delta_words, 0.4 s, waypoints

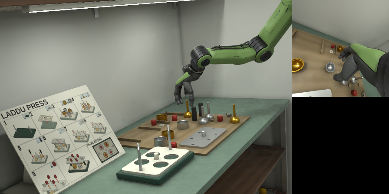R 128 394 1680, 0 100 -1, -55 1 83, 59, tips 15 10 124, 24 84 126, 6 84 126, -10 40 66. Base. Camera 521, -2 21 98, 100 10 0

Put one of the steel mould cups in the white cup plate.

R left 17 down 32 away 9 ccw 8 close 1t500500500i500500500r500500500 B500500500
